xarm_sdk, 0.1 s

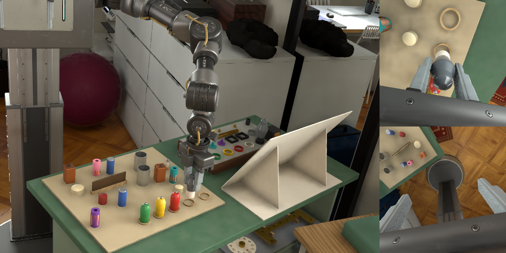R 383 -53 509, 0 0 -100, 0 -100 0, 110. L 583 401 83, 0 0 -100, 94 34 0, 35. Base. Camera 1734 -133 925, -82 36 -46, 34 93 12
right.set_servo_cartesian([383.2, -53.2, 508.6, -180.0, 0.0, 0.0])
right.set_gripper_position(850)
left.set_servo_cartesian([583.1, 401.4, 83.0, -179.9, -0.2, 109.9])
left.set_gripper_position(273)
base.move(0.0, 0.0, 0.0)

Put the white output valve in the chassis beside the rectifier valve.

right.set_servo_cartesian([382.9, -53.1, 508.7, -180.0, 0.0, 0.0])
left.set_servo_cartesian([582.7, 401.0, 104.6, -179.8, -0.2, 109.9])
left.set_gripper_position(0)
